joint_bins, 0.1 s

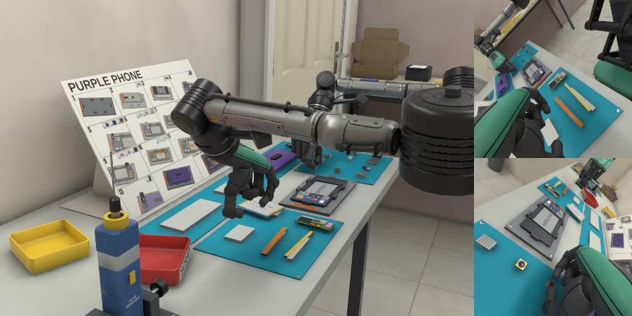R joints 72 25 -54 49 94 -83 -77, 609 -156 858, 0 1 -100, -1 100 1, 5, tips 18 32 107, 18 62 108, 6 43 74, -10 40 66, -21 39 60. L joints 87 49 -79 59 120 -91 -93, 550 298 925, 0 0 -100, 21 98 0, 29, tips 16 -17 107, 17 -77 108, 6 -44 74, -10 -40 66, -21 -39 59. Torso joints 242. Base. Camera 216 945 1263, 46 -83 -31, -87 -49 1

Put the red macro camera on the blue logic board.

128 127 128 127 128 128 127 8 128 130 129 128 126 128 128 128 128 128 128 128 128 128 128 128 128 128 128 128 128 128 76 128 128 128 128 128 128 128 128 128 128 128 128 128 128 128 128 128 128 128
